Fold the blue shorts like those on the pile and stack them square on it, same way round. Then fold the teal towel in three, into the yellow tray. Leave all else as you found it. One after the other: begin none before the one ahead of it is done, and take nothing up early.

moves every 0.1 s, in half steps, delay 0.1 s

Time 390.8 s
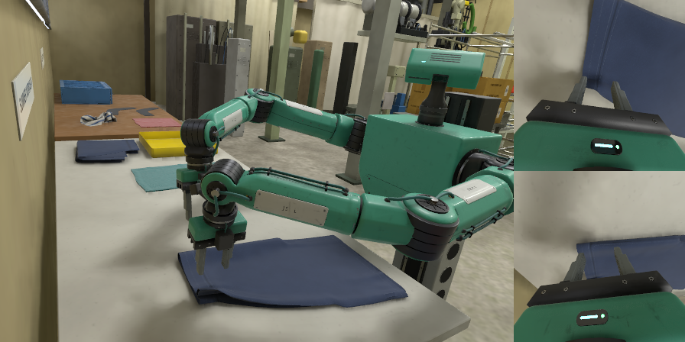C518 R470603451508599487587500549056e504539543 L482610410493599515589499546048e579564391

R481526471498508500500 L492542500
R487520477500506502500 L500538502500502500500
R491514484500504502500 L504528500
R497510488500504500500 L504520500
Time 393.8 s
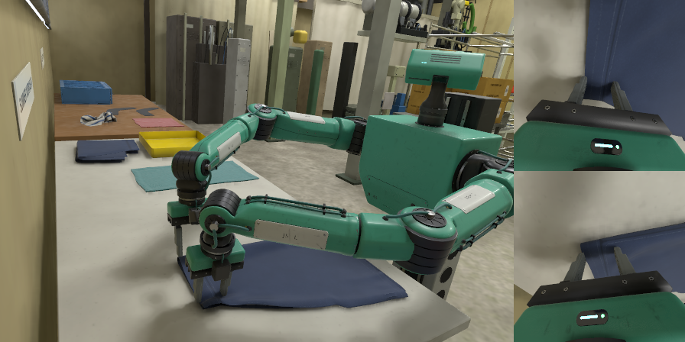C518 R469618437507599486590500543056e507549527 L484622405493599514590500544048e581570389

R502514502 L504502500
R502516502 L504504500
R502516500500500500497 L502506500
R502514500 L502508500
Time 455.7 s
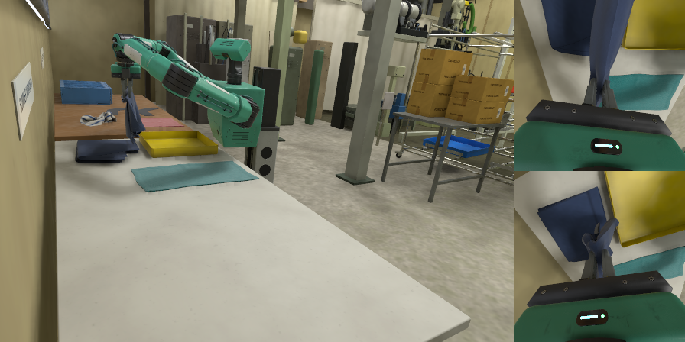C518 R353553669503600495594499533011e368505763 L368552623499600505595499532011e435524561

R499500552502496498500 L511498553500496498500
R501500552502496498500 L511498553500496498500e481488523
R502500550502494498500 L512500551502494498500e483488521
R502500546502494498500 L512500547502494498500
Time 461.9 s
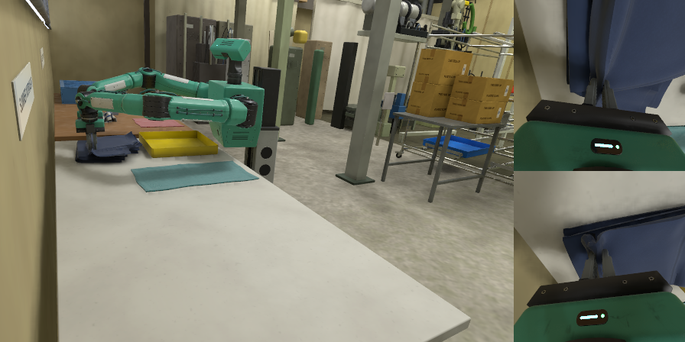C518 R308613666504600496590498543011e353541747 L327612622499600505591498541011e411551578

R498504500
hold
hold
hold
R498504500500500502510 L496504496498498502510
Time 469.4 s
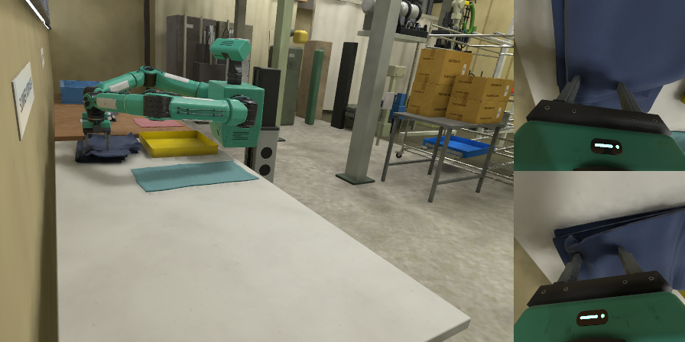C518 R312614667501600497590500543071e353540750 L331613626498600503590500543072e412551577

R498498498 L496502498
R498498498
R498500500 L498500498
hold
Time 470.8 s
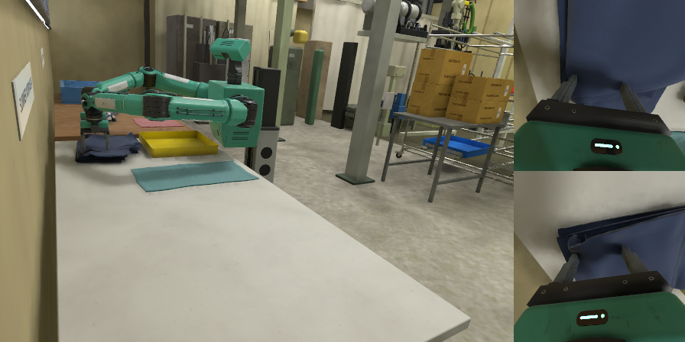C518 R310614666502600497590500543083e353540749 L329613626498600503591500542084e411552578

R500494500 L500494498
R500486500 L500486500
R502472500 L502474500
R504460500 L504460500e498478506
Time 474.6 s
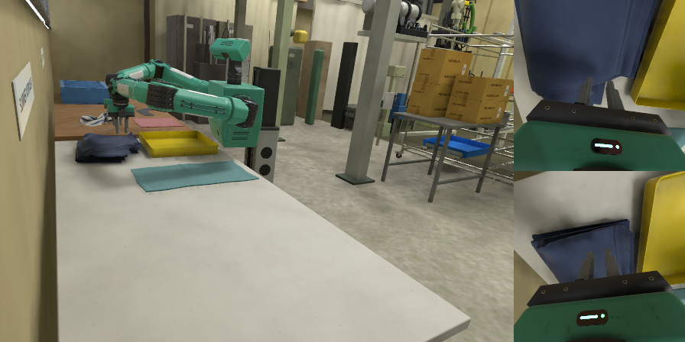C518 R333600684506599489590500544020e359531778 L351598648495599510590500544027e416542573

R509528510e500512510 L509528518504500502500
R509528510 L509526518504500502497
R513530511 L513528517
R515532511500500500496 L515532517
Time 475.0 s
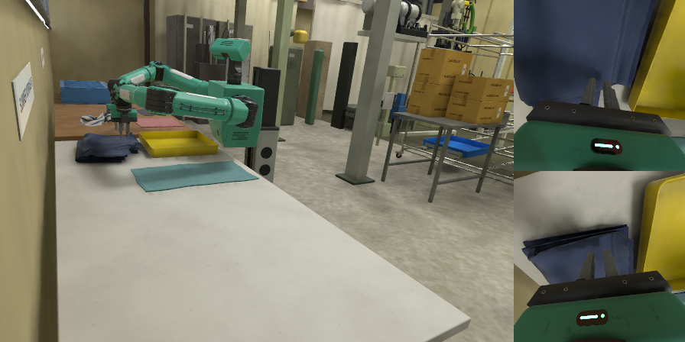C518 R335607687506599488590500544018e359534781 L353605652494599512590500544017e415546573

R517528511 L517532517
R521522513 L519526515
R527516513 L525520515e498504502
R531514514 L531516516500500500497
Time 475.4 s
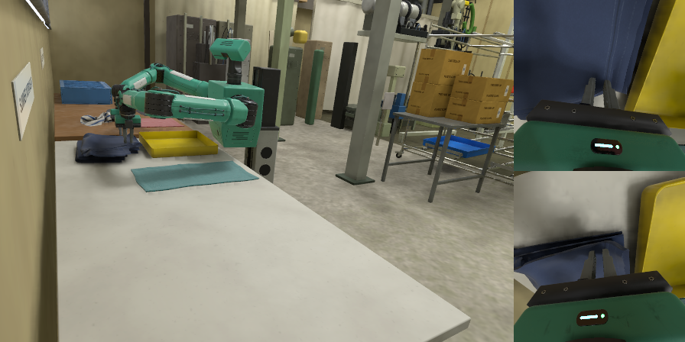C518 R339612689506599487590500544014e359536784 L356611655494599512590500544017e415548574

R529512515 L531512516
R525510513 L527512513
R522508509 L523508511
R520506509 L520506509
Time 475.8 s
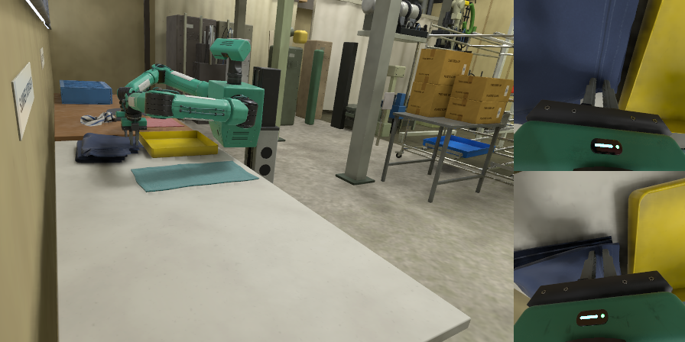C518 R344615692506599487590500544014e360537787 L362614658494599512590500544014e415549573

R516504507 L516504507
R510504504 L512504505
hold
R504502500
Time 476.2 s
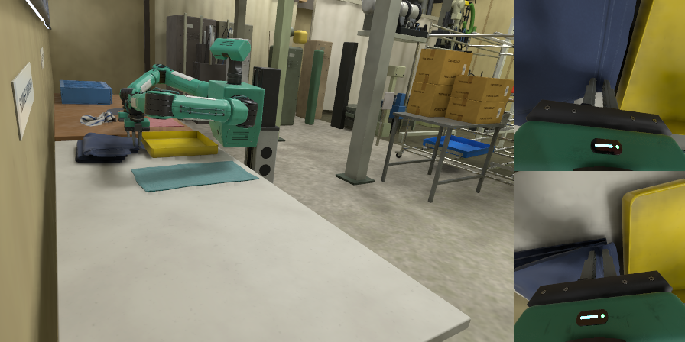C518 R346616693506599487590500544014e361537788 L364614659493599512590501544014e415549573

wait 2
R504494500 L504494500500500500503
R504486500500500500505e500492494 L504484500502500500506
R504472500e504484500 L504468498
R502460498500500500505 L502454494500500498503
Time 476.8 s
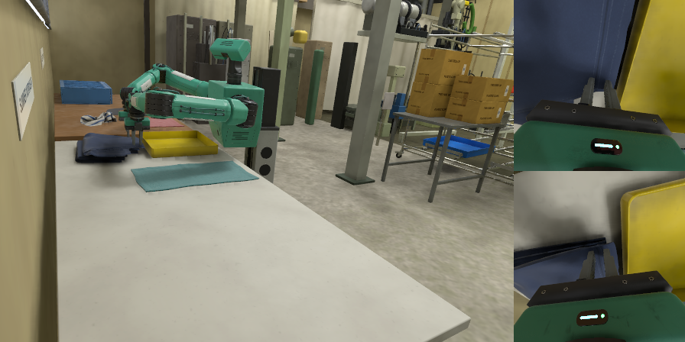C518 R346613693506599487590500544019e361535789 L364611659493599513590500544020e415548573

R502454498 L504450492498500498500
R502452498502502500503 L502450490496502500504
R500452496504504502500 L503452484496504500500e508472496
R500452492504504502504 L501454476496506498503e510474494
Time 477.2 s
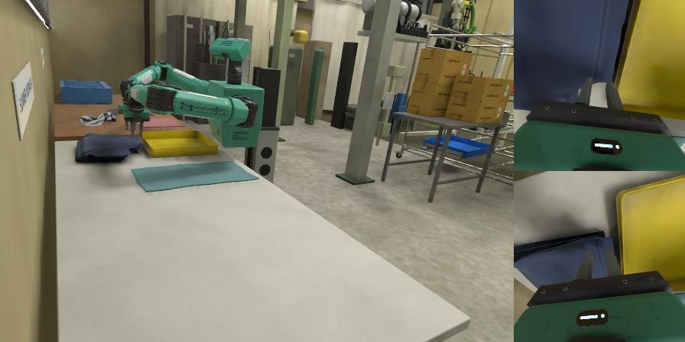C518 R346603693505599488590500543025e363531789 L364600657494599511590500543027e417542572

R501454486504506502500 L502454468e515480489
R501458484504506502504 L502456464498504498504e517486485
R501458480504504502500 L500460456496504498500e519484483
R501460478504504502503 L498464452496506498503
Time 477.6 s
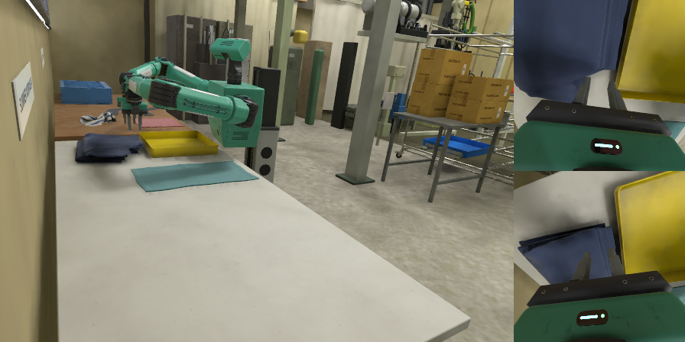C518 R346594690504600491592500539033e363526785 L364591649497600509592500539034e421537569

R499460474504506502500 L499468446496506500500
R499464472504506500503 L499472442496504500500
R499468470504504500500 L499478442496504498500
R501474474504502502500 L499482448496504498504
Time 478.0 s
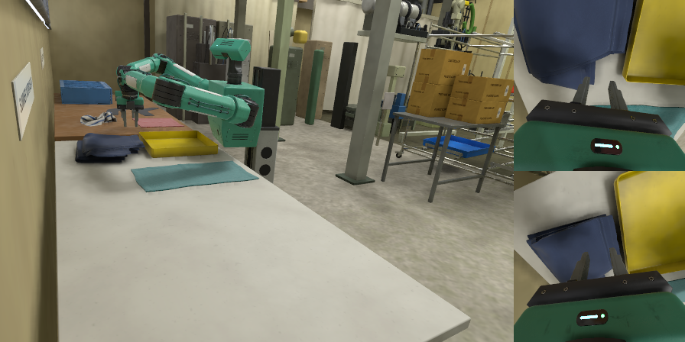C518 R345586684503600494593499536039e362521778 L364585637498600506593500536037e426536564

R501480480502502502500 L498488460
R501486488 L499492474
R500494496500502500500 L501496488
R502498500
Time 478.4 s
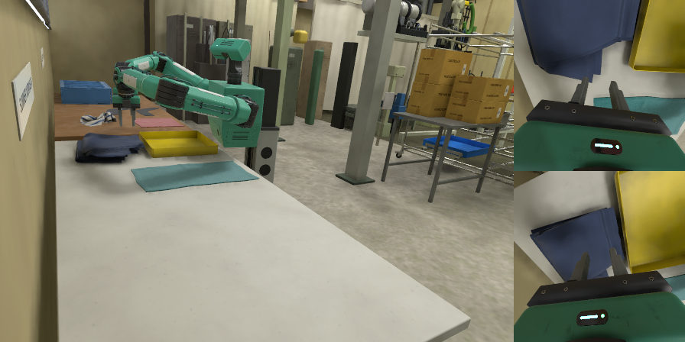C518 R345583681502600495594500535039e362520774 L363584631498600506594500535041e429536561

hold
hold
R496500498 L496500500
R490502496 L490500500e492496510
R482504493500498500500e497500484 L482502499
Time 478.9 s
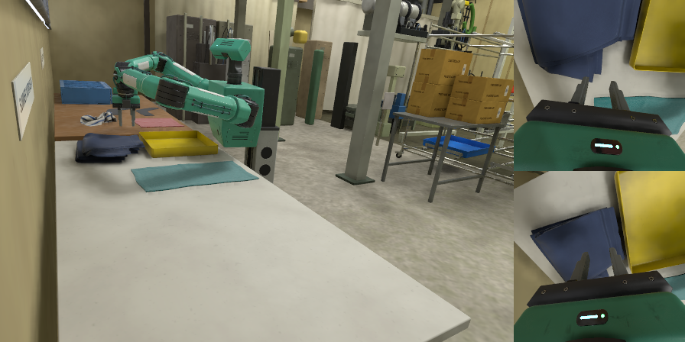C518 R344584680502600495594500534039e362520773 L362584631498600505594500535041e428536562

R474506493 L474504499498498500500
R467508488500498502500 L466510498
R461514486502496502500 L460512498500496500500
R457518486 L456518496500496500500
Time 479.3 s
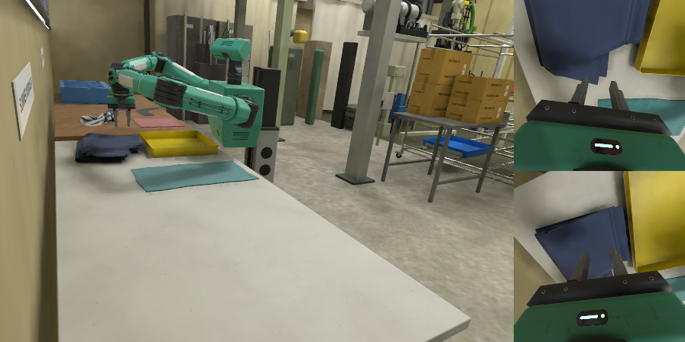C518 R338586678502600495593500536039e360521769 L356586630499600505593500536041e424537566

R457522484500496500500 L456522496
R457526484500496500500 L456524498498496502500
R459528486500496502500 L458526498498496502500
R461530486500496502500 L462528496500496500500e477514523
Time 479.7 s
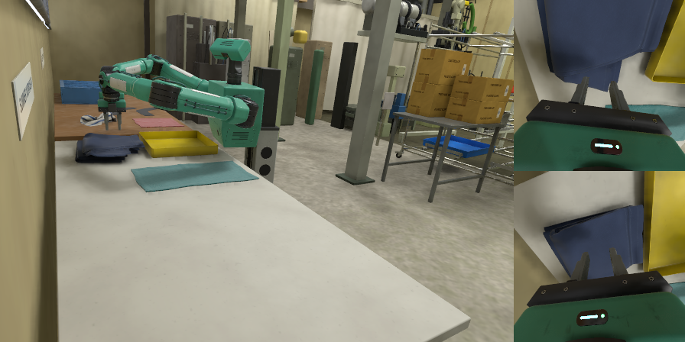C518 R328591675502600496592499539039e358526763 L345591629498600504592500539041e419540570

R461532484 L462530494500496500500
R463532484500496500500 L464530494498496502500
R465534484502496502500 L466534496498496502500
R465536486 L466536494
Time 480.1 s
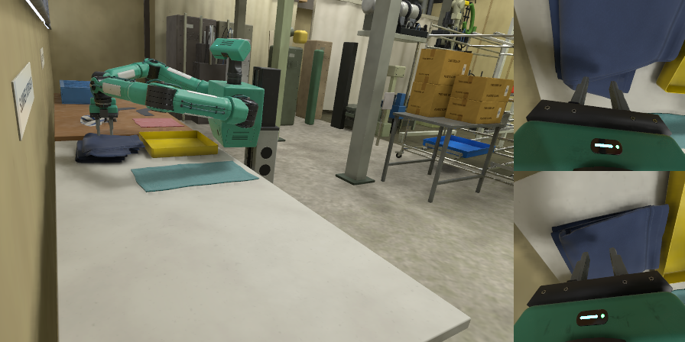C518 R319598671502600496591499541039e355531757 L337598628499600503591500541041e414544575

R465538486500498502500 L468538494500498500500
R471540489 L474540495
R479540489 L480540497
R488536495e495520480 L492536498e491518512
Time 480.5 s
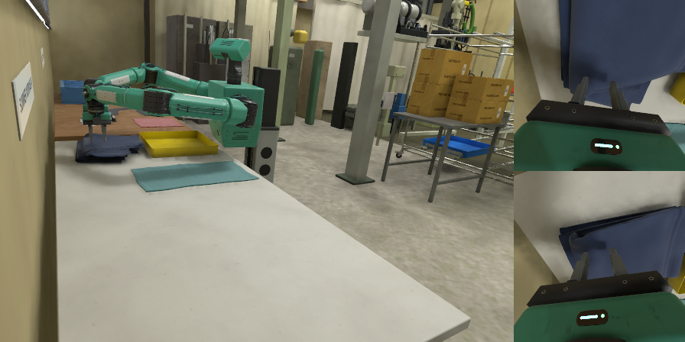C518 R311608668502600497591500543039e353538751 L330607627499600503591500543041e411549578

R498530498 L500528498
R502520500 L502518500
R504514500 L502514500
R502508500
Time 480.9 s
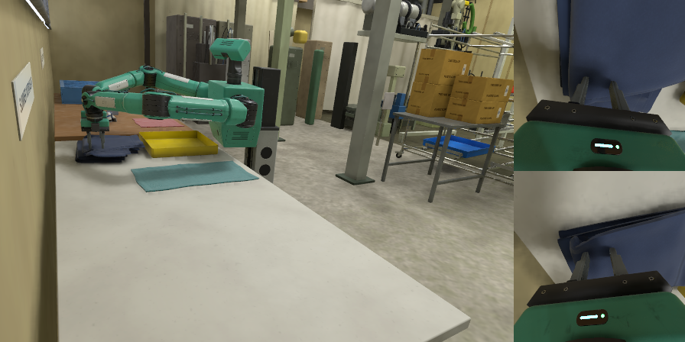C518 R310614668501600497591500542039e353539750 L329612627499600503590500543041e411551579

hold
R500500500
R498500498 L498502498
R494500496 L494502498
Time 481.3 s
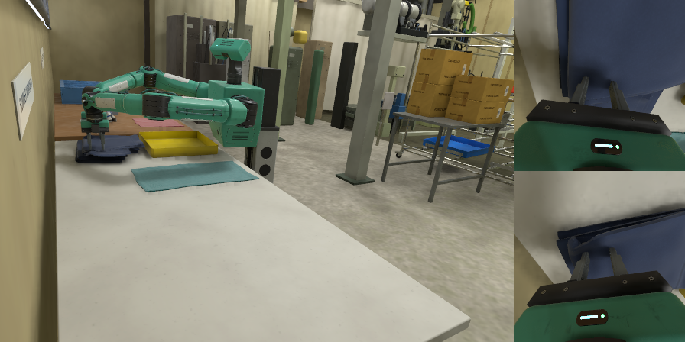C518 R310614668501600497591500542039e353540750 L329613627498600503590500543041e410551579

R492500496 L494500496
R490500496 L492500496
R490500496 L492502494
R490500496 L492502494
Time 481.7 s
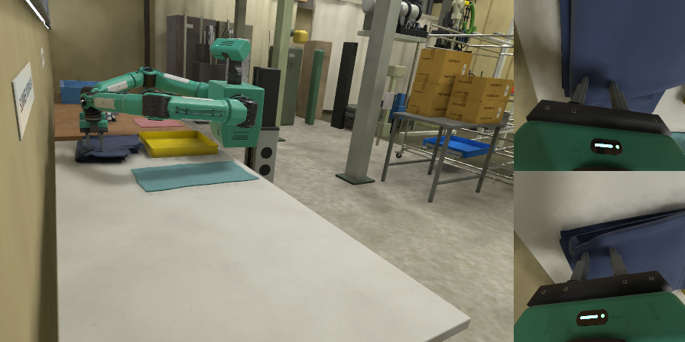C518 R308614667501600497591500542039e353541748 L327613626499600503591500543041e410552580

R490498496 L492500494
R492498496 L492500496
R496500496 L494500496
R498500498500500500500
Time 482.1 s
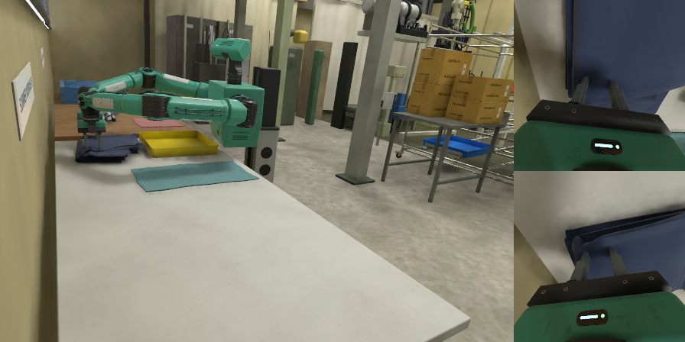C518 R306614666501600497591500542039e353541746 L326613625499600503590500543040e409552581

hold
hold
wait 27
R502492500 L500494498
R502482500 L500484498
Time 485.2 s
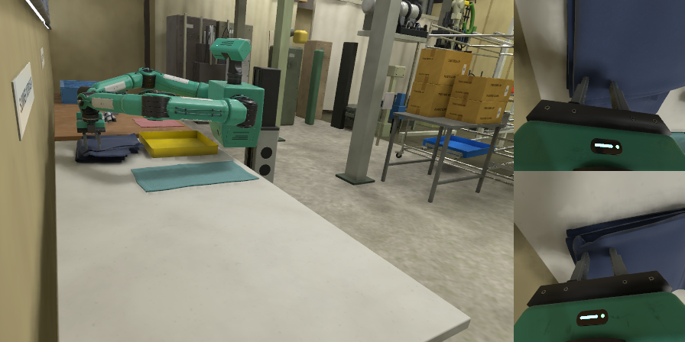C518 R306614666502600497591500542039e353541746 L326613625499600503591500543041e409552581

R502468500 L500470498
R502458500 L502458500
R506450500500502500500 L506452500500502500500
R510446500500504500500 L510452498500504500500e504476500
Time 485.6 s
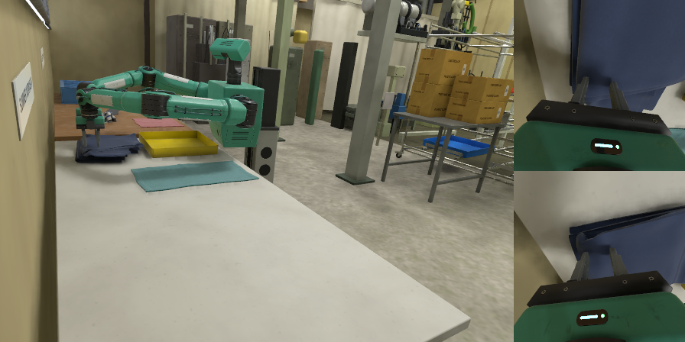C518 R306607666502600497591500542039e354538746 L325606625499600503591500542041e410549581

R518448503498506500500 L516452495502506502500e506476492
R528452505498506500500 L524454493502506502500e513478485
R536454506498506500500 L532458494500506500500
R538458506500506500500 L536460494500506500500
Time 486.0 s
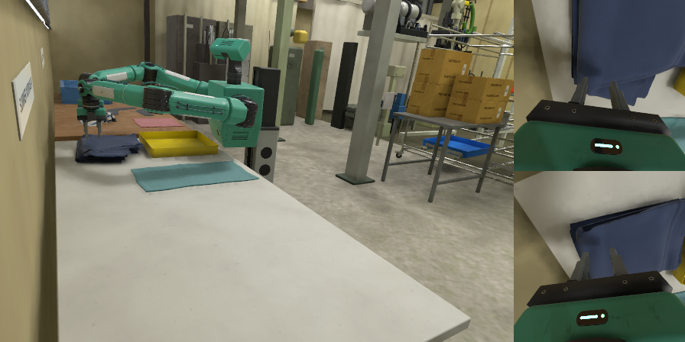C518 R310597666501600496592500539039e355531751 L329597624498600504592500539041e413543577

R540464508500506498500 L538464492502506500500
R542468508498506498500 L540470492502506500500
R545474512e509476522 L542476494
R547478514500502500500e509478520 L544478496500502500500
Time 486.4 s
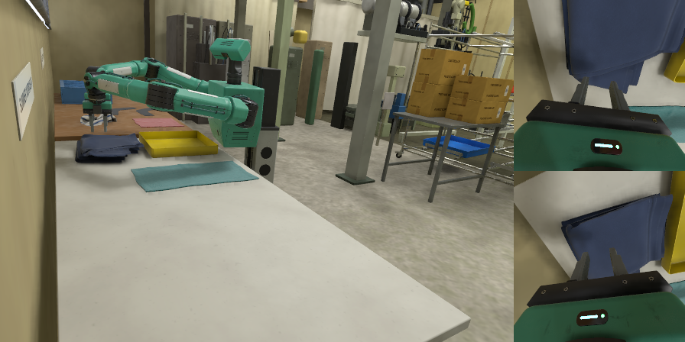C518 R318589668502600495594500534039e357526756 L337590622498600505594500535041e419540570

R547482514 L546482498500502500500
R543488514500502500500 L544488498
R534492510 L534492500500502498500
R522494507 L522494499
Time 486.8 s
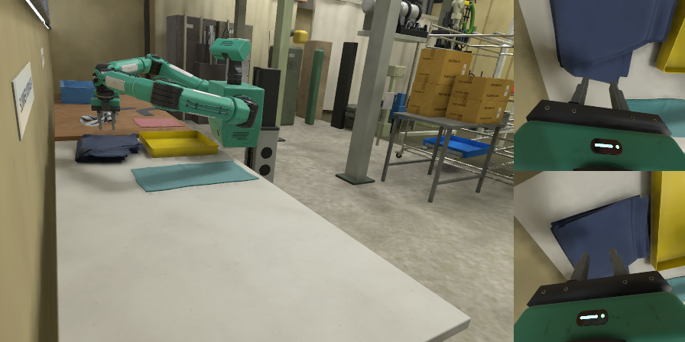C518 R328586671501600495594500533039e359523761 L346587621498600505594501533041e424539565

R512496505 L512496501
hold
hold
hold
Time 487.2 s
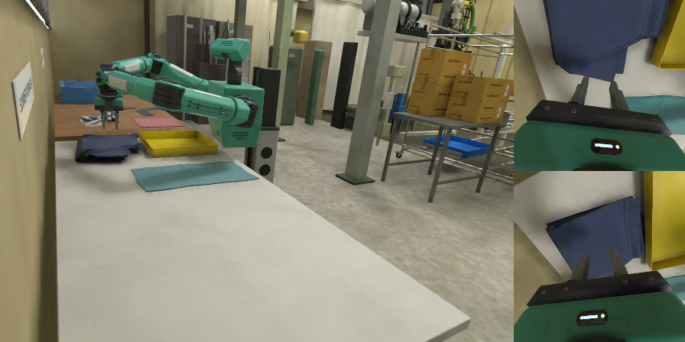C518 R330586671502600495594500533039e359523762 L348586621498600505594500533041e425539565

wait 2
B496504501
B490511504
B483520507
R510494494 B476528510
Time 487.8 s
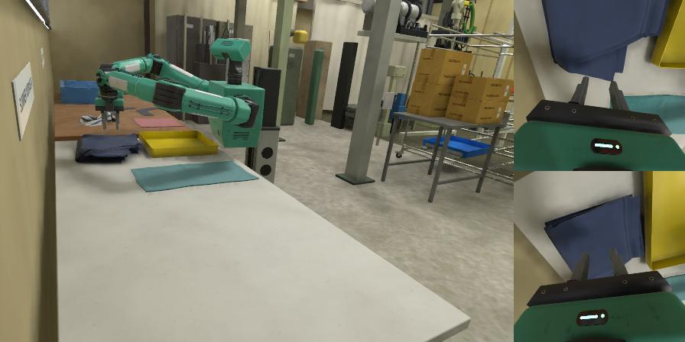C518 R333586669502600495594500534039e363523758 L352587619499600504594500534041e431539561

B469535512
B464541514
B460545516
B457548517
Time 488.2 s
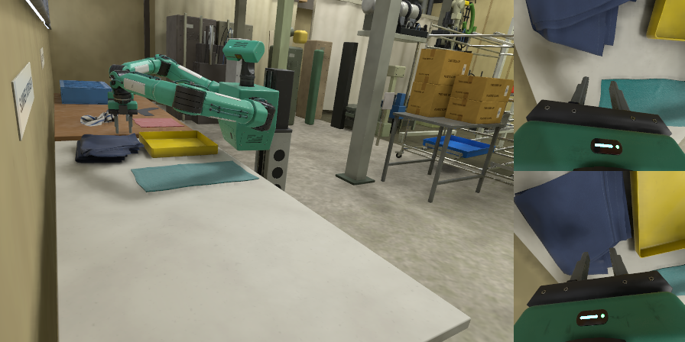C518 R354586652502600495593500538039e381522742 L374586603498600505593500537041e457539548

B456550518
B456550518
B457549518
B459546517
